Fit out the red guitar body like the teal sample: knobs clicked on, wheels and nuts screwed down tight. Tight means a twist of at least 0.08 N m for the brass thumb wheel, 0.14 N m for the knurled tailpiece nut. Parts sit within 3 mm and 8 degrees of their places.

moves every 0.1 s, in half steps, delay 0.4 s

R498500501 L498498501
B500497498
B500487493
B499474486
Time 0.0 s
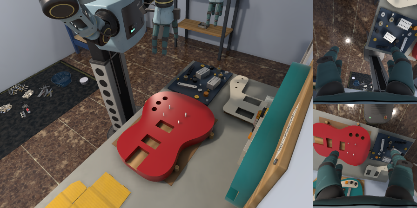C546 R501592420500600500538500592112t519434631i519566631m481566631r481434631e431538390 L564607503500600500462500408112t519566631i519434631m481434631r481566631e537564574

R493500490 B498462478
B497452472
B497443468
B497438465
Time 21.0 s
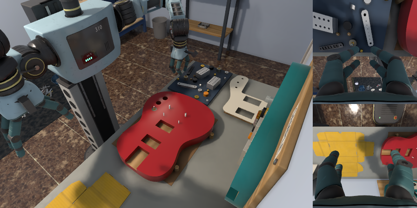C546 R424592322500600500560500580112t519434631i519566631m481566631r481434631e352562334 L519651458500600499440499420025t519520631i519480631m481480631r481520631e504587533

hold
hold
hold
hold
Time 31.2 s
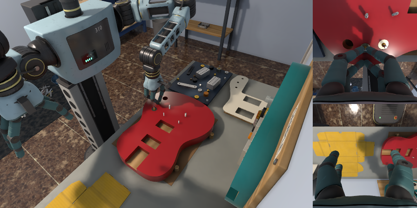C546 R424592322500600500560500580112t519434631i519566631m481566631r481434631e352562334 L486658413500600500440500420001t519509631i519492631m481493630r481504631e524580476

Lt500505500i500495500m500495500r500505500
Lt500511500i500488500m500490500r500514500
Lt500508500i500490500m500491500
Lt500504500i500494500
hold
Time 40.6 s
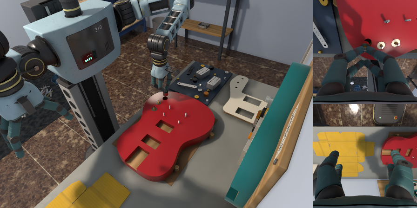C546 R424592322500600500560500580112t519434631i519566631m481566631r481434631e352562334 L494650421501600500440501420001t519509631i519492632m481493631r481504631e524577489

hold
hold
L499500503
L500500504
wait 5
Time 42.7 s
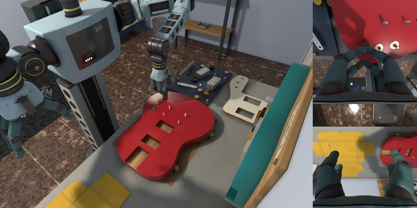C546 R424592322500600500560500580112t519434631i519566631m481566631r481434631e352562334 L494652420500600500440500420001t519509631i519492632m481493631r481504631e524578488

hold
hold
hold
L499508503
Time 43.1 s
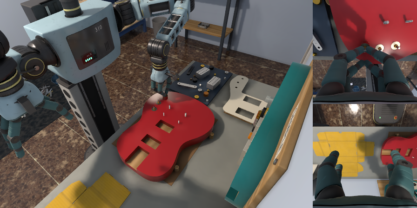C546 R424592322500600500560500580112t519434631i519566631m481566631r481434631e352562334 L494653420500600500440500420001t519509631i519492632m481493631r481504631e524578488

L499518503
L499522503
L500522500
L501514502
L499508503
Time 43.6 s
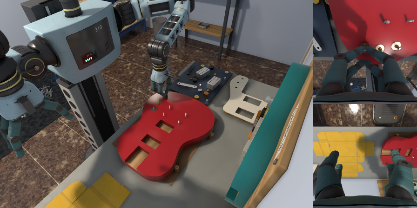C546 R424592322500600500560500580112t519434631i519566631m481566631r481434631e352562334 L494654420500600500440500420001t519509631i519492632m481493631r481504631e524579488

L499502503
hold
hold
Lt500496498i500507497m500505497r500494497
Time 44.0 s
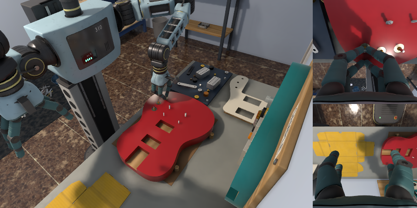C546 R424592322500600500560500580112t519434631i519566631m481566631r481434631e352562334 L494658420500600500440500420001t519509631i519492632m481493631r481504631e524580487

Lt500501500i500500501m500501500r500501500
Lt500502500i500498500m500498500r500502500
Lt500504500i500496500m500496500r500504500
Lt500510500i500490499m500490500r500512500
Lt500513499i500486499m500487500r500516500
Lt500509499i500489499m500489500
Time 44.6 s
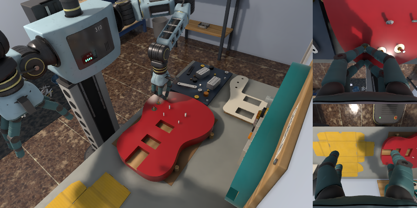C546 R424592322500600500560500580112t519434631i519566631m481566631r481434631e352562334 L494658420500600500440500420003t519510631i519491632m481492631r481506631e524580487

Lt500504500i500494500
Li500498500
hold
L499494503
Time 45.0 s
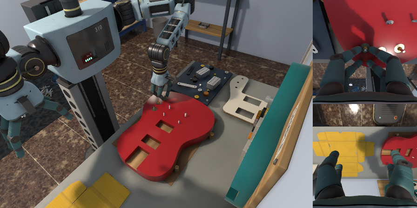C546 R424592322500600500560500580112t519434631i519566631m481566631r481434631e352562334 L494658420500600500440500420021t519519631i519482632m481484631r481515631e524580487

L499484503
L505472511500498500500
L516460524501494502500
L538456549501486502500e489482574
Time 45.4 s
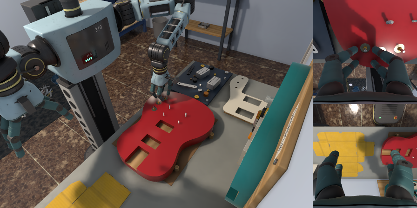C546 R424592322500600500560500580112t519434631i519566631m481566631r481434631e352562334 L494658420500600500440500420030t519523631i519477631m481477631r481523631e524580487

L562462582503476503500e479488611
L585472612503468503500
L598484632504464505500
L606492640504460505500
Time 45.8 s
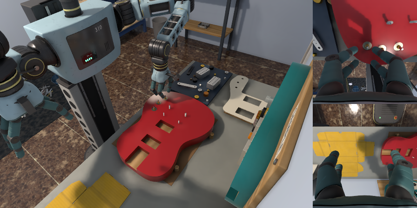C546 R424592322500600500560500580112t519434631i519566631m481566631r481434631e352562334 L496652423500600500442500418030t519523631i519477631m481477631r481523631e523578492

L607500644504460505500
L610506645504458505500
L610510645503458503500
L610516645503458503500
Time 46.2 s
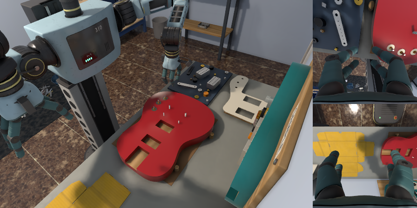C546 R424592322500600500560500580112t519434631i519566631m481566631r481434631e352562334 L511649441497600500458499409030t519523631i519477631m481477631r481523631e516580516

L610522645503460503500
L605530638504462505500
L599538628503464503500
L578542604503470503500
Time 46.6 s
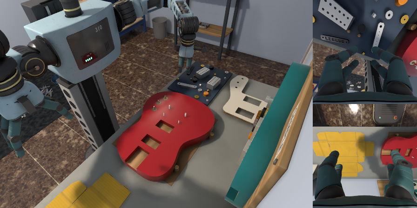C546 R424592322500600500560500580112t519434631i519566631m481566631r481434631e352562334 L529650463494600500480499402030t519523631i519477631m481477631r481523631e503587534

L557544574503478501500
L533536547
L516524524
hold
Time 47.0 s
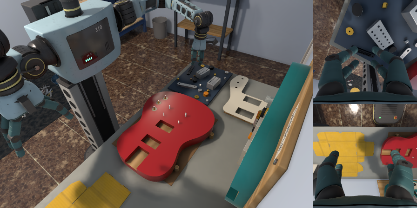C546 R424592322500600500560500580112t519434631i519566631m481566631r481434631e352562334 L544655483491600499500499400030t519523631i519477631m481477631r481523631e497589539

hold
hold
hold
hold
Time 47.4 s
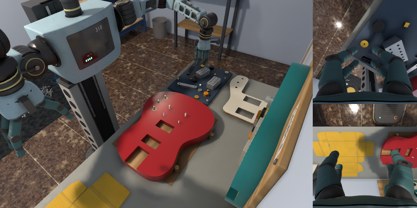C546 R424592322500600500560500580112t519434631i519566631m481566631r481434631e352562334 L549660489490600500505500400030t519523631i519477631m481477631r481523631e497589538

hold
L497498499
hold
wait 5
L496510502
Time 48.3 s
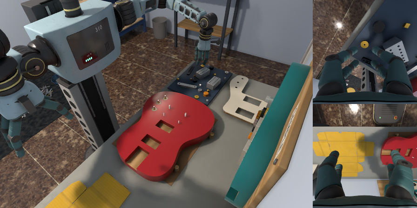C546 R424592322500600500560500580112t519434631i519566631m481566631r481434631e352562334 L549660489491600500505500400030t519523631i519477631m481477631r481523631e498589538

L494522502499498498500
L494534502
L496534502
L498526501
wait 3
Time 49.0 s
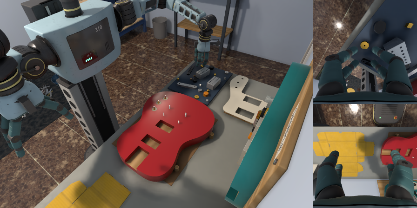C546 R424592322500600500560500580112t519434631i519566631m481566631r481434631e352562334 L548663489491600500506500400030t519523631i519477631m481477631r481523631e498589538

hold
Lt500495500i500505500m500504500r500495500
hold
Lt500494500i500505500m500504500r500495500
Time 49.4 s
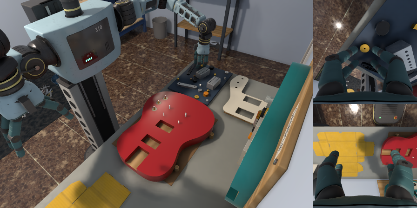C546 R424592322500600500560500580112t519434631i519566631m481566631r481434631e352562334 L548666489492600500506500400030t519523631i519477631m481477631r481523631e498589538

Lt500494500i500506500m500504500r500495500
Lt500494500i500505500m500504500r500495500
Lt500494500i500505500m500504500r500495500
Lt500500499i500500499m500504500r500495500
Lt500501499m500504500r500495500
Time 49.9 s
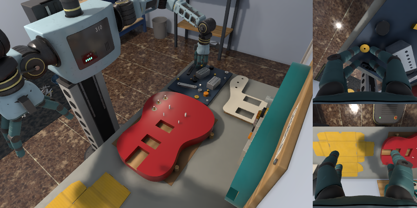C546 R424592322500600500560500580112t519434631i519566631m481566631r481434631e352562334 L548666489492600500506500400018t519516631i519482631m481482631r481517631e498589538

Lm500504500r500495500
Li500501500m500504500r500495500
Li500500501m500504500r500495500
Li500500501m500504500r500496500
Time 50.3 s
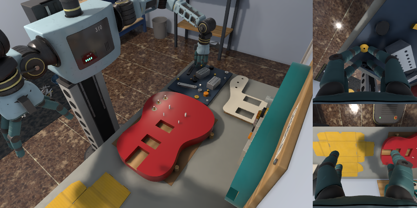C546 R424592322500600500560500580112t519434631i519566631m481566631r481434631e352562334 L548666489492600500506500400016t519514631i519483632m481486631r481512631e498589538

Lm500504500r500497500
Li500500499m500504500
Li500503499m500503500r500499500
Lt500496499i500509497m500506497r500493497
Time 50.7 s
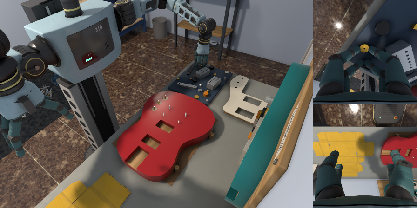C546 R424592322500600500560500580112t519434631i519566631m481566631r481434631e352562334 L548666489492600500506500400017t519515631i519482632m481491631r481506631e498589538

Lt500495498i500511497m500508496r500491496
Lt500494498r500490495
L498494501
L498486501t500496499i500506498m500509496r500490495
L496468495500498500500i500506497m500510495r500489494
L493448483500490500500t500496499i500508497m500512495r500487494
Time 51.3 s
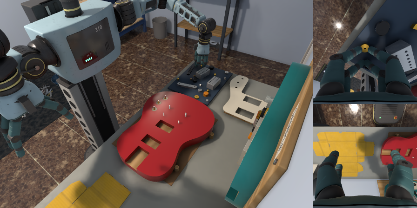C546 R424592322500600500560500580112t519434631i519566631m481566631r481434631e352562334 L548666489492600500506500400007t519512630i519489630m481493631r481505631e498589538

L483436453500470500500t500495498i500509496m500513494r500486493
L470434406500442500500t500494497i500510495m500514493r500485492
L458442363500416500500t500493497i500511495m500515492r500484492
L451452334500398500500
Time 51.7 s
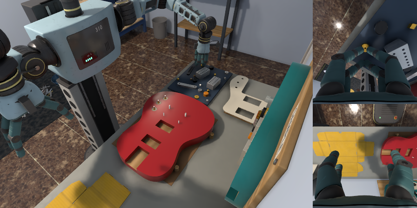C546 R424592322500600500560500580112t519434631i519566631m481566631r481434631e352562334 L548663489492600499506500400005t519511630i519490629m481493631r481504631e498589538

L448462322498388501500
L447470316498384501500e577474405
L447476316496382502500e580472389
L450480317498380501500e576466371
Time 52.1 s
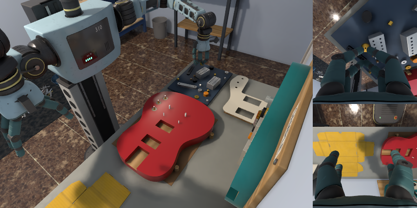C546 R424592322500600500560500580112t519434631i519566631m481566631r481434631e352562334 L543652470493600497544500410004t519511630i519491629m481493631r481504631e503587534

L453484318497380499500
L453486320497380499500
L452490323497380499500
L452492327496380500500
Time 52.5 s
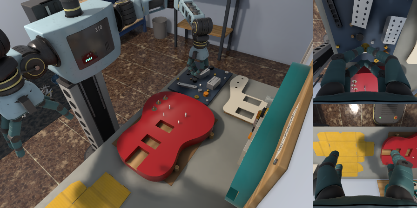C546 R424592322500600500560500580112t519434631i519566631m481566631r481434631e352562334 L535648441496600493589500454004t519511630i519491629m481493631r481504631e515583518

L451496330496380500500
L452500332496378500500e493490327
L451506341497384499500
L455512354497392499500
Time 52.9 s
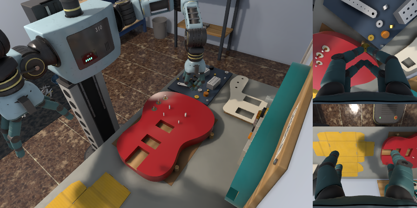C546 R424592322500600500560500580112t519434631i519566631m481566631r481434631e352562334 L529647416501600493600499510004t519511630i519491629m481493631r481504631e522580499

L462518382497412499500
L471522415497434499500
L480520448497458499500
L492514475
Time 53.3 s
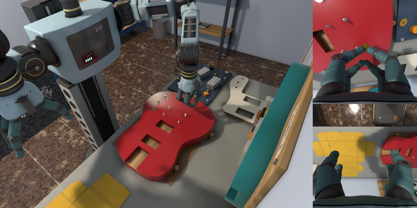C546 R424592322500600500560500580112t519434631i519566631m481566631r481434631e352562334 L522647390506600495573499568004t519511630i519491629m481493631r481504631e523578472

hold
L500502500
hold
L499500503497500499500
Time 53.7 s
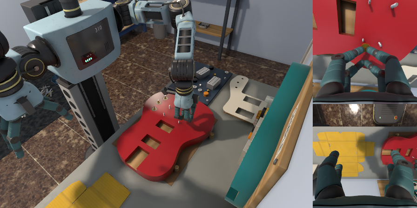C546 R424592322500600500560500580112t519434631i519566631m481566631r481434631e352562334 L517650376508600497544499590004t519511630i519491629m481493631r481504631e517580453

hold
hold
L501498502500500500500
hold
hold
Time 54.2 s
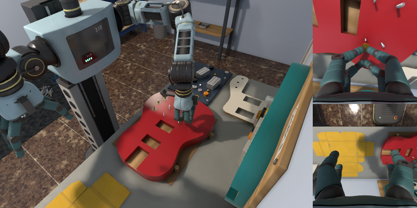C546 R424592322500600500560500580112t519434631i519566631m481566631r481434631e352562334 L517651375508600496543500590004t519511630i519491629m481493631r481504631e517581453

hold
hold
hold
L500498504
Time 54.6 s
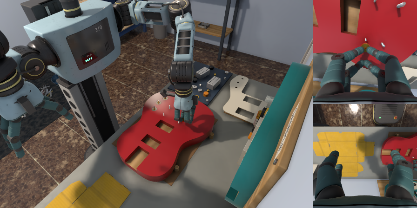C546 R424592322500600500560500580112t519434631i519566631m481566631r481434631e352562334 L518651375508600496543500590004t519511630i519491629m481493631r481504631e517581453

L500498506
hold
hold
hold
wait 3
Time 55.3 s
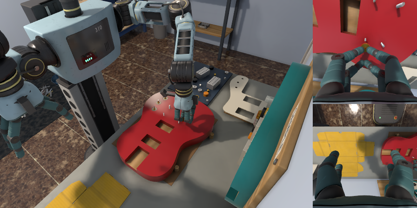C546 R424592322500600500560500580112t519434631i519566631m481566631r481434631e352562334 L518651376508600496543500590004t519511630i519491629m481493631r481504631e517581453

hold
L493502505
L486504508
L482504510
L484504509
L490502506
L493504505
L498504505
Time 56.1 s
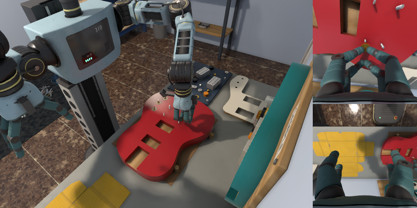C546 R424592322500600500560500580112t519434631i519566631m481566631r481434631e352562334 L516651376508600496543500590004t519511630i519491629m481493631r481504631e517581453

L500504504
L500506504
L499508503
L499508503
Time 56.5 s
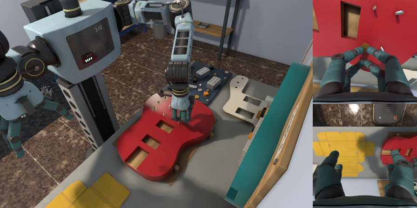C546 R424592322500600500560500580112t519434631i519566631m481566631r481434631e352562334 L515652377508600496543500590004t519511630i519491629m481493631r481504631e517581454

L499508503
hold
hold
hold
